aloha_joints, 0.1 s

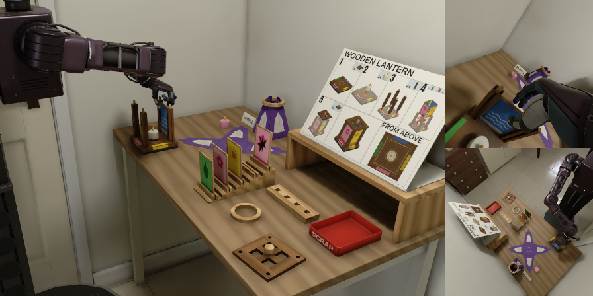R joints 76 -8 -104 75 -144 77 -79, 520 166 950, 9 2 -100, 99 -6 9, 22, tips 12 22 104, 20 57 105, 5 57 105, -8 33 55, -18 33 50. Torso joints 761. Base. Camera -144 -1269 1512, 49 76 -42, 84 -54 1
[1.330, -0.137, -1.823, 1.314, -2.510, 1.352, -1.377, 0.28, 0.012, 0.022, 0.104, 0.020, 0.057, 0.105, 0.005, 0.057, 0.105, -0.008, 0.033, 0.055, -0.018, 0.033, 0.050, 0.761, 0.000, 0.000, 0.000]

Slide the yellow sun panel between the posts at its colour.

[1.414, -0.084, -1.799, 1.412, -2.428, 1.405, -1.401, 0.33, 0.013, 0.020, 0.104, 0.020, 0.059, 0.105, 0.005, 0.060, 0.105, -0.009, 0.034, 0.055, -0.018, 0.033, 0.049, 0.760, 0.000, 0.000, 0.000]
